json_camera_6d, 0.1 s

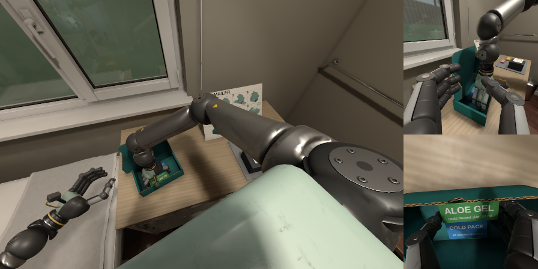R -233 228 759, 0 61 80, -85 42 -32, 100, tips 0 -61 145, 23 56 146, 0 56 146, -23 47 147. L -362 162 533, 54 -61 58, 84 47 -27, 38, tips 0 29 145, 23 -28 147, 0 -27 146, -23 -27 147. Base. Head -30 52. Camera 777, 0 -61 -79
{"right": {"position": [-0.233, 0.228, 0.759], "rotation": [0.524, 0.677, -0.517, -0.852, 0.417, -0.317], "gripper": 0.100, "thumb": [0.000, -0.061, 0.145], "index": [0.023, 0.056, 0.146], "middle": [0.000, 0.056, 0.146], "ring": [-0.023, 0.047, 0.147]}, "left": {"position": [-0.362, 0.162, 0.533], "rotation": [0.107, -0.632, -0.767, 0.838, 0.473, -0.273], "gripper": 0.038, "thumb": [0.000, 0.029, 0.145], "index": [0.023, -0.028, 0.147], "middle": [0.000, -0.027, 0.146], "ring": [-0.023, -0.027, 0.147]}, "base": [0.000, 0.000, 0.000], "head": [-0.522, 0.908]}

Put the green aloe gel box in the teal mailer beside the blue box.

{"right": {"position": [-0.233, 0.236, 0.770], "rotation": [0.524, 0.679, -0.514, -0.852, 0.415, -0.319], "gripper": 0.085, "thumb": [0.000, -0.053, 0.146], "index": [0.023, 0.048, 0.147], "middle": [0.000, 0.048, 0.146], "ring": [-0.023, 0.047, 0.147]}, "left": {"position": [-0.361, 0.162, 0.533], "rotation": [0.107, -0.632, -0.767, 0.838, 0.473, -0.273], "gripper": 0.038, "thumb": [0.000, 0.029, 0.145], "index": [0.023, -0.028, 0.146], "middle": [0.000, -0.027, 0.146], "ring": [-0.023, -0.027, 0.147]}, "base": [0.000, 0.000, 0.000], "head": [-0.521, 0.908]}
